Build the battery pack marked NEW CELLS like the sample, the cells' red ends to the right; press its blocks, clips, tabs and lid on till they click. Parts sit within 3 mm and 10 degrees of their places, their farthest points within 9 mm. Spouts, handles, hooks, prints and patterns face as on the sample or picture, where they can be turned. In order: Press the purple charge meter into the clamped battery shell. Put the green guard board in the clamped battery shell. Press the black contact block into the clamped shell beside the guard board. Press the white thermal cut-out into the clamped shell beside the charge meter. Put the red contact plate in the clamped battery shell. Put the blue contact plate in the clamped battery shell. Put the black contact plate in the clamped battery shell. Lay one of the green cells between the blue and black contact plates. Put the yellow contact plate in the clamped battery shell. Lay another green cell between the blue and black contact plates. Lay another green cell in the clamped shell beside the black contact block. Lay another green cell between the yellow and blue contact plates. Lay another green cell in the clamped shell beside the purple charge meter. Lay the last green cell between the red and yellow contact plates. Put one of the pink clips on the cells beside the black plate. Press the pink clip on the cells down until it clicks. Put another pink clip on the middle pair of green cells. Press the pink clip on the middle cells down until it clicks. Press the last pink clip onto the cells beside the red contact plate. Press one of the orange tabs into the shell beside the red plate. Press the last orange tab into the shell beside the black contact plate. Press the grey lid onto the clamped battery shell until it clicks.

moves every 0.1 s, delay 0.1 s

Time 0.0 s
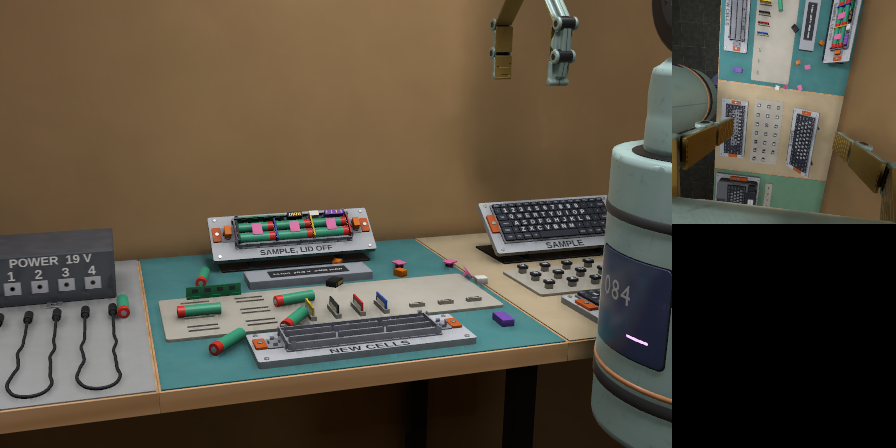C514 R579525588500600500473500596176e595340527

hold
B497500500
B488500500
B475500500
B462500500
B452499500
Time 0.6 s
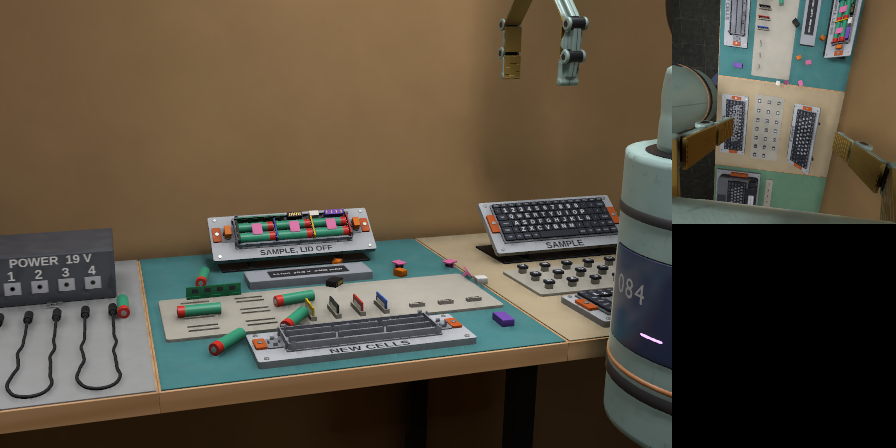C514 R588525590501600500473500596176e603340529

B445499500
B440500500
B438500500
B440499500
B444499500
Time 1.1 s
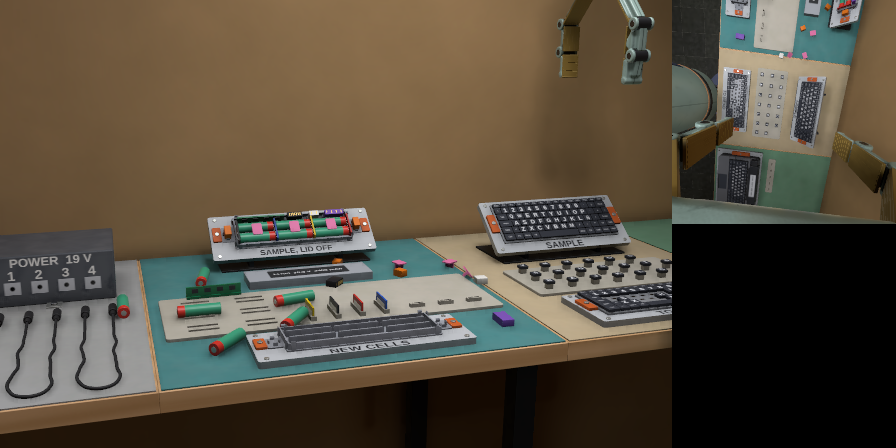C514 R618525599500600500473500596176e633340538

B451500501
B460500501
B471500500
B483500500
hold
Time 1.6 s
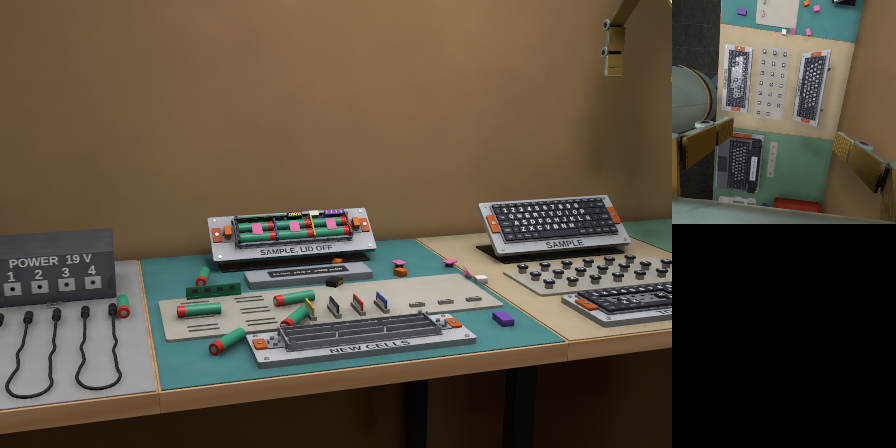C514 R637525605499600500473500596176e652340543

hold
hold
hold
hold
hold
hold
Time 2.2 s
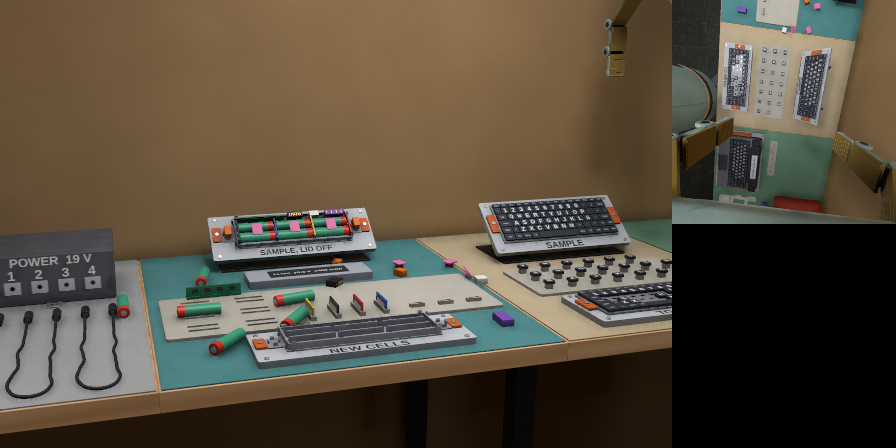C514 R636525605500600500473500596176e652340543

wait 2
R500499500e501503495
Re502505491
Re503507490
Re503507489
Re503509489
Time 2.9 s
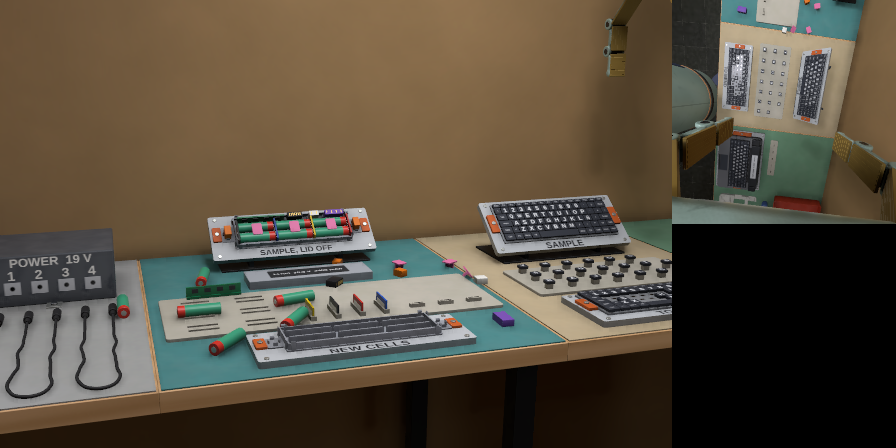C514 R636524605500600500473500596176e653343539

Re503510487
Re504511485
Re504512484
Re504514484
Re504515483
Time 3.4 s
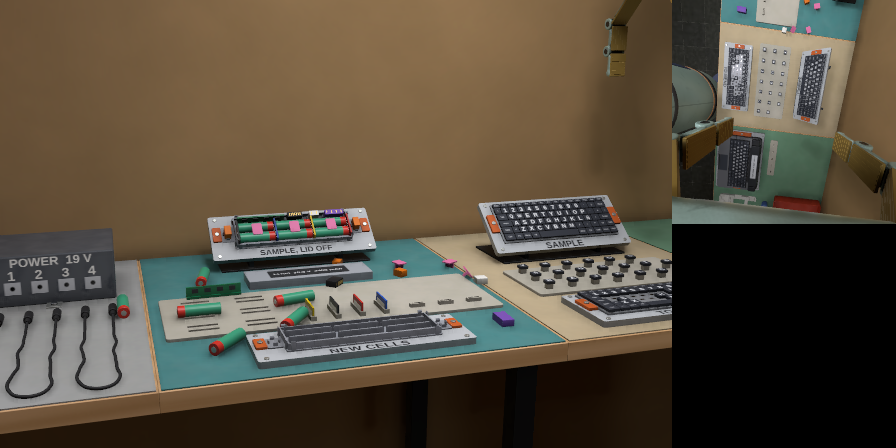C514 R636524605500600500473500596176e655349531

Re504516483
R500500500e504517483
Re504517483
Re504517484
Re504517485
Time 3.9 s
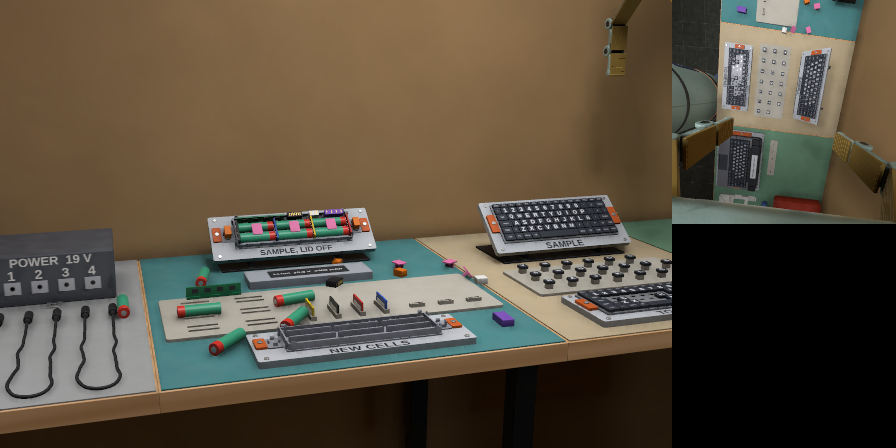C514 R636524605500600500473500596176e657358522

Re504518486
Re504518486
Re503518486
Re503518487
Re503519488
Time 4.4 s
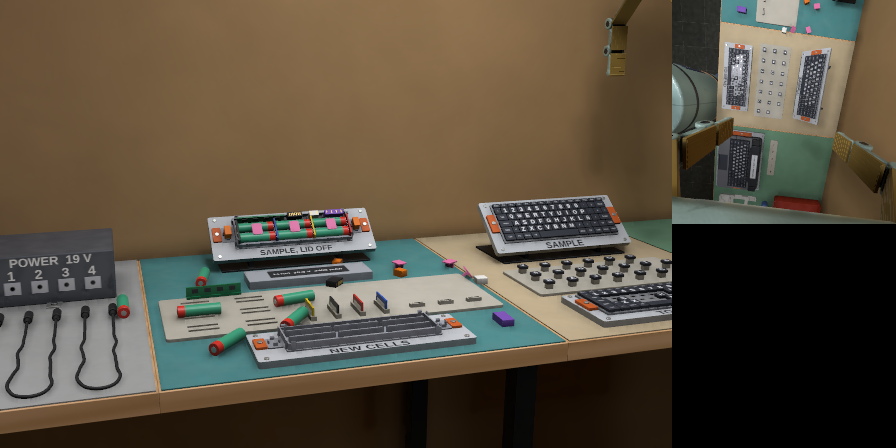C514 R636524604500600500473500596176e659367514

Re503519488
Re503519488
Re503519489
R500501500e503520489
Re503520489
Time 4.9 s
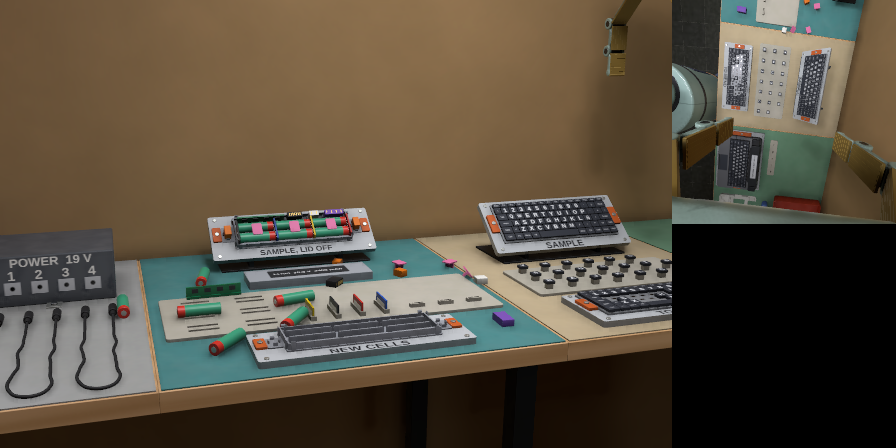C514 R636524605500600500473500596176e661377507

Re502518491
R500501500e501514494
Re501510496
Re501508497
hold
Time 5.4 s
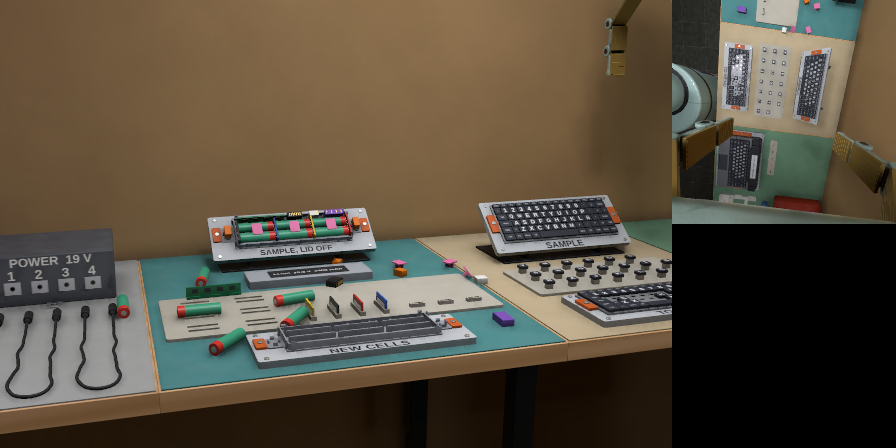C514 R636524604500600500473500596176e662384503

Re500505499
hold
R500501500
hold
hold
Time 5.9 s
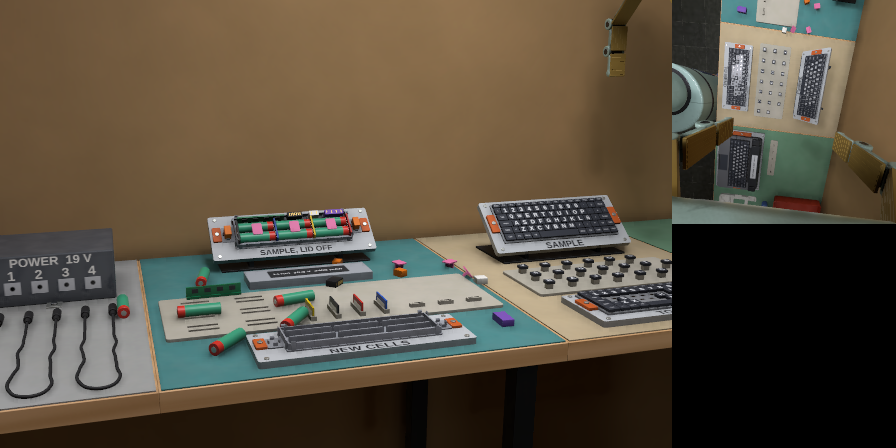C514 R636524605500600500473500596176e662385503

hold
R499501499
R497500499 B498500500
R495500499 B495500500
R494500499 B493500500
R492501498 B492500500
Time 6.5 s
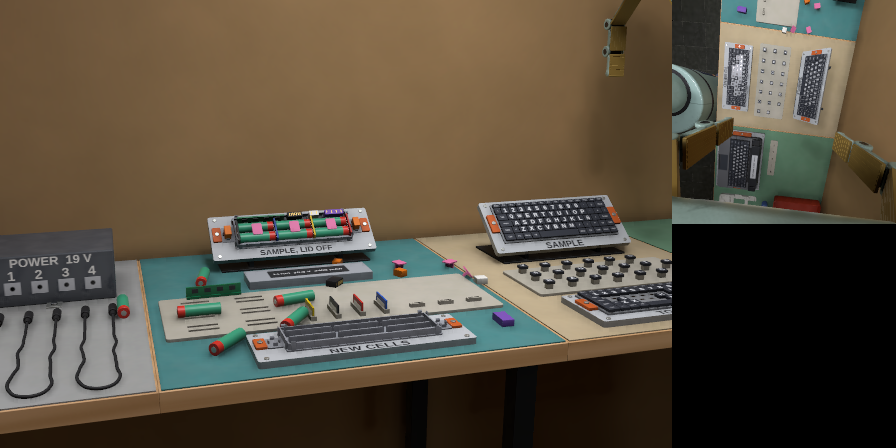C514 R636524605500600500473500596176e663385503

R490500497 B490500500
R489500497 B489500500
R488500496 B487500500
R487500496 B486500500
R487500496 B485500500
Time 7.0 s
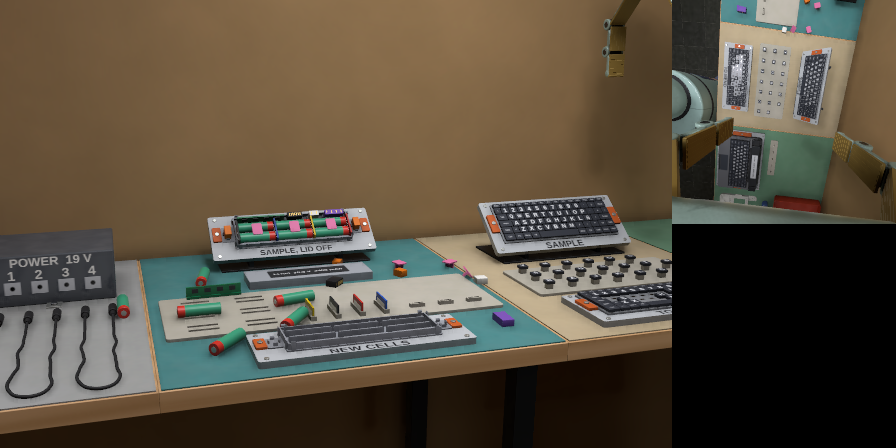C514 R636524604501600500473500596176e668385505

R485500496 B485500500
R484501496 B484499500
R484500496 B484499500
R484500496 B483500500
R484500494 B483501500
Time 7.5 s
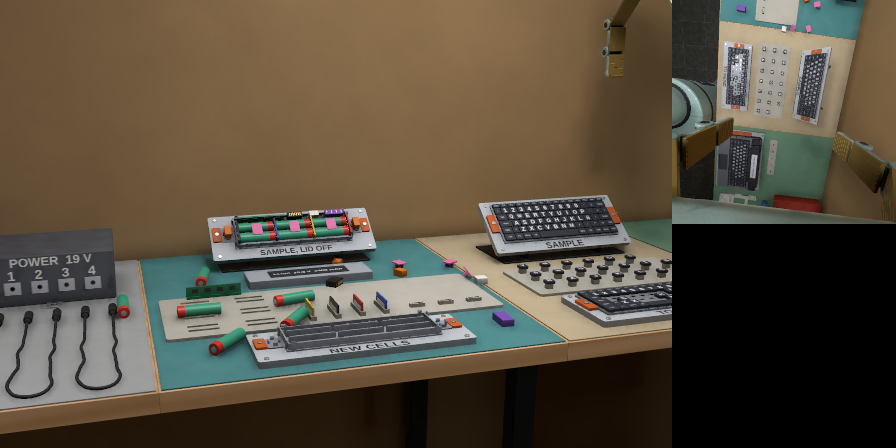C514 R636524604501600500473500596176e675386508

R485501496 B483500500
R485500495 B484499500
R485500496 B485500500
R486500495 B485500500
R487500497 B486500500
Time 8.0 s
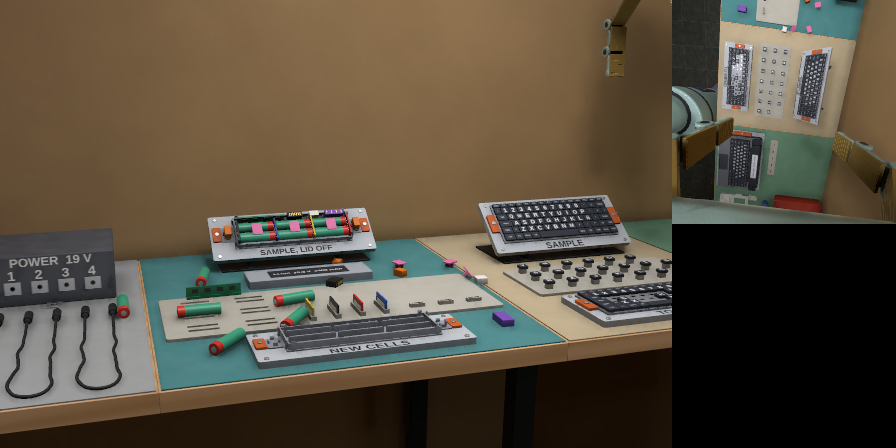C514 R636524604501600500473500596176e682386510

R488501497 B487500500
R489500496 B489500500
R490501498 B490500500
R491500497 B491500500
R493500498 B493500500
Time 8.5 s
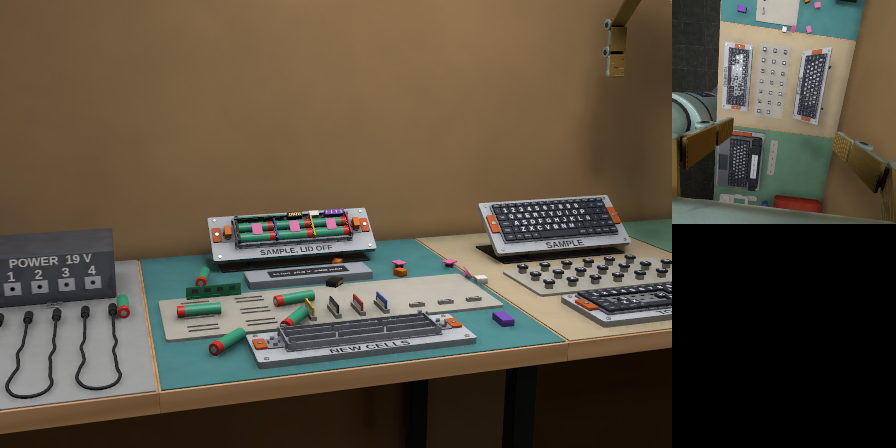C514 R636525604501600500473500596176e686386512

R496500499 B495500500
R497500499 B497500500
hold
hold
hold
hold
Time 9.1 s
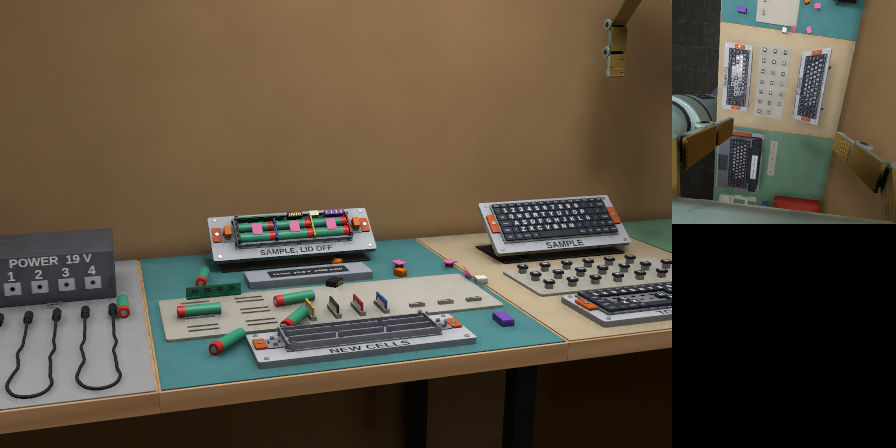C514 R636525604500600500473500596176e688386513

R496503496500500500460
R492507491500500501460
R484514483499500503460
R478520476499500505460
R472524470498500507460
R469527465497500509460
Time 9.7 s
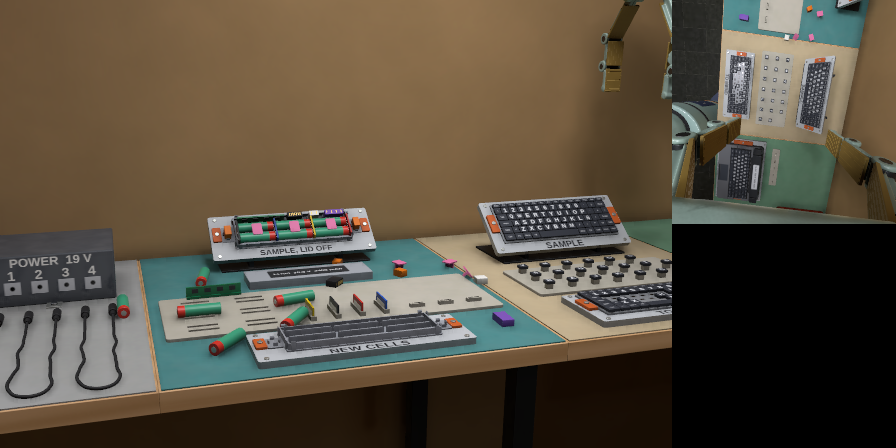C514 R628532596496600499473500596142e687386512

R468528464497500511460
R468528464497500512460
R468528464496500512460
R467529464496500511460
R467529464497500510470
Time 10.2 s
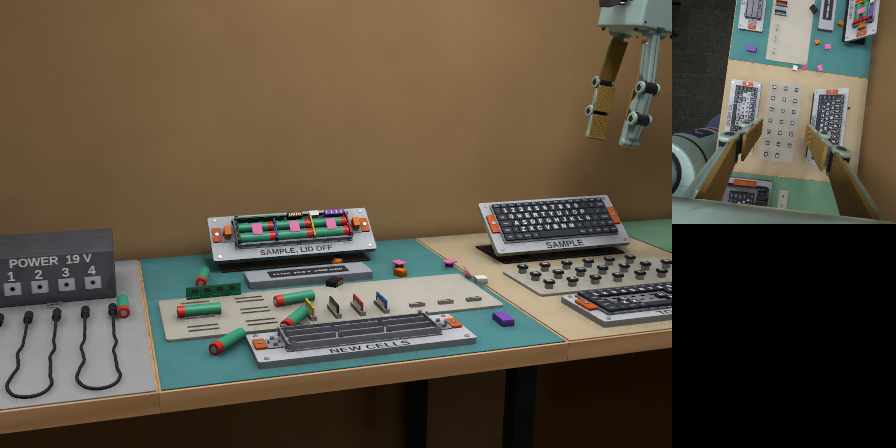C514 R610548575479598494473500596062e683386513

R468528464497500509500
R467528464497500507500
R466528464
R466528463499500503500
R466528464499501503500
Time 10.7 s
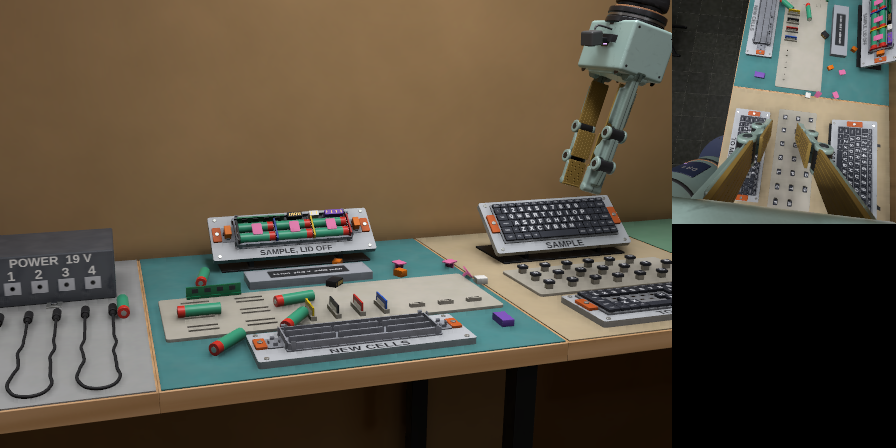C514 R594562558472596493474499596047e671388518

R466527463
R465527463498501502500
R466528463498501502500
R467528465498501502500
R471525469499501502500
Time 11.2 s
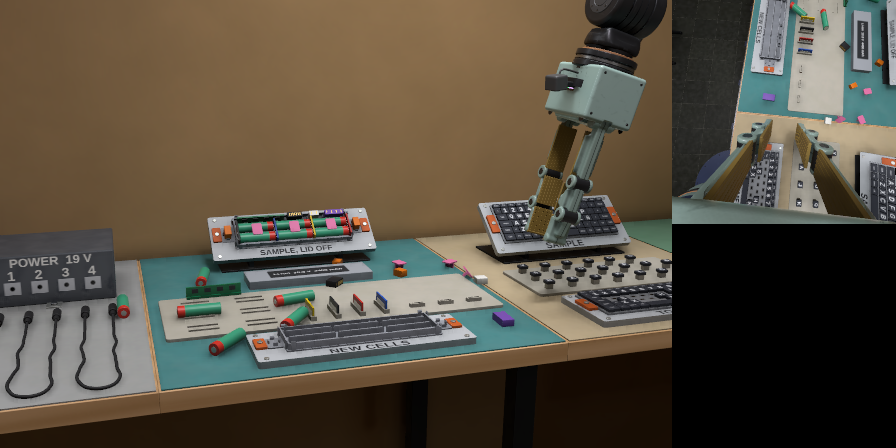C514 R576578539471596494476499597047e648394519

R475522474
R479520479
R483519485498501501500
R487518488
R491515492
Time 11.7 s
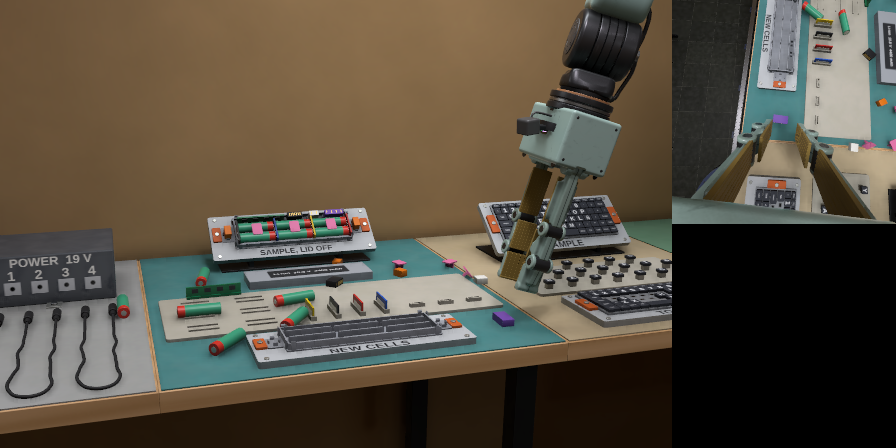C514 R565591527471596494478499598047e629401518

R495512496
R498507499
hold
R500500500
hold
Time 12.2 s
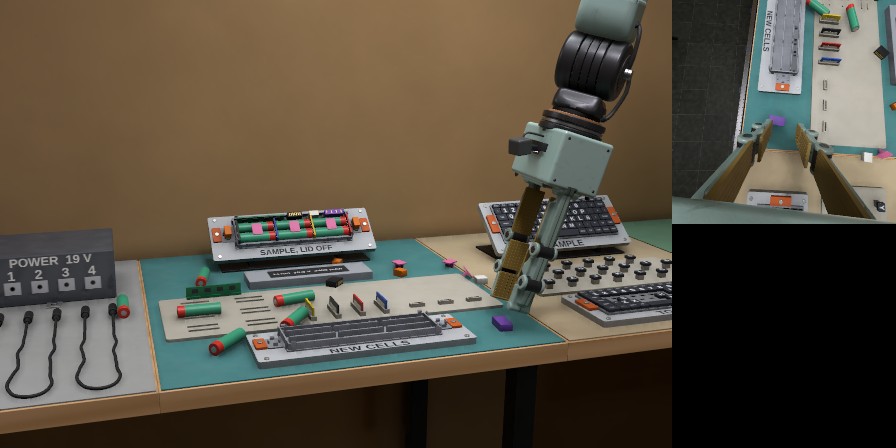C514 R563595525470595493478500598047e625403519

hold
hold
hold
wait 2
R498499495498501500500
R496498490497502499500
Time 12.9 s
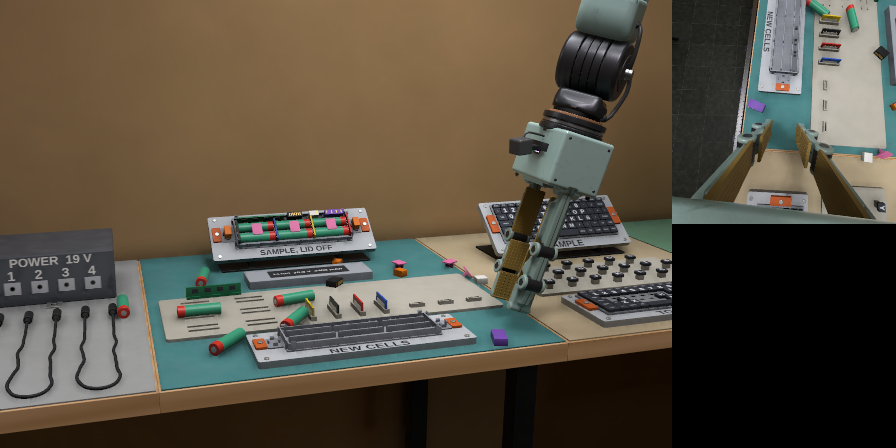C514 R563595524470595492479501598047e625403519

R496498489496502497500
R497499490496502496500
R497500491496503496500
R496499490496504496500
R497499491497504495500
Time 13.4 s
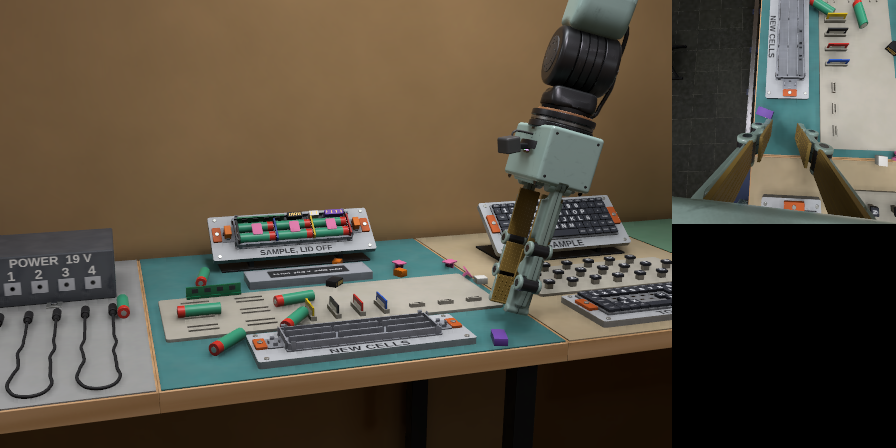C514 R561595519476596488484509598047e624404517

R497500491498504495500
R496500490499504495500
R496500490501504494500
R496500490502505494500
R496501489503505495500
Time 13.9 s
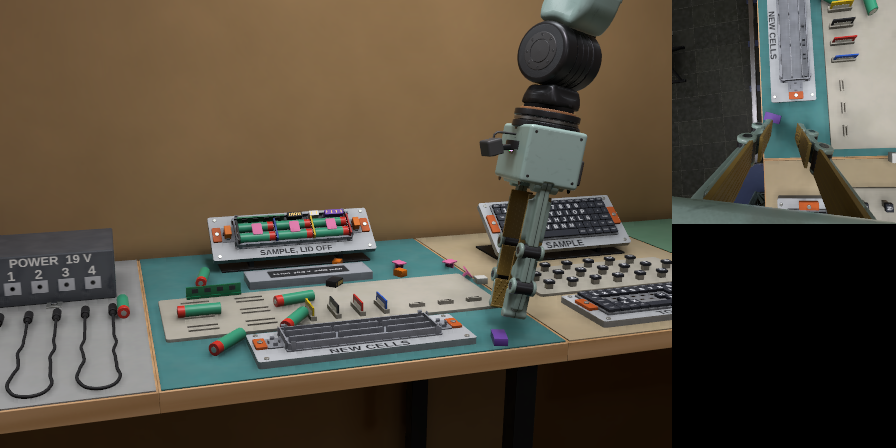C514 R559595514485598489493510599047e621404513

R496501489504506496500
R497501488504506497500
R497502487505506498500
R497502487505505499500
R496502490504504499500
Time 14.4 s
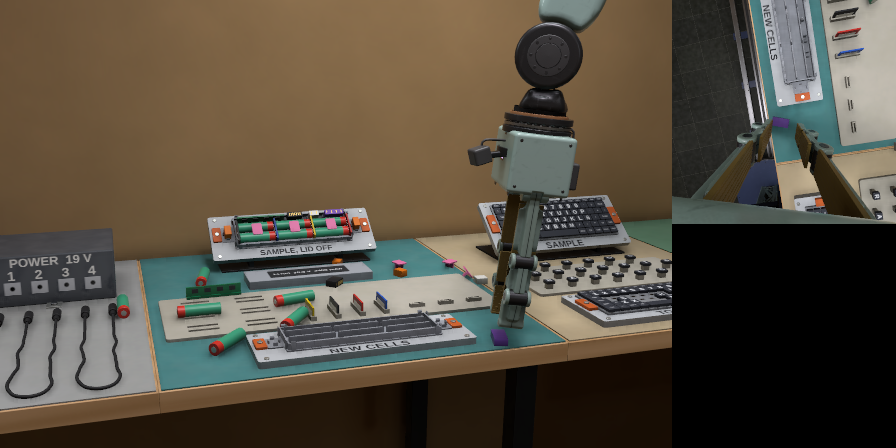C514 R557596507489599500504501600047e618405504

R498501496
hold
hold
hold
hold
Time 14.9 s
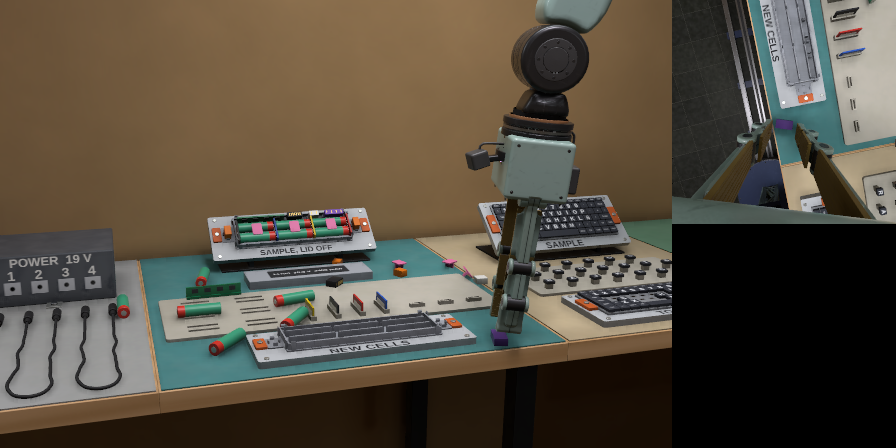C514 R557596506490599501505500600047e617406502

hold
hold
R500506500
R500511500
R500514500
R500512500
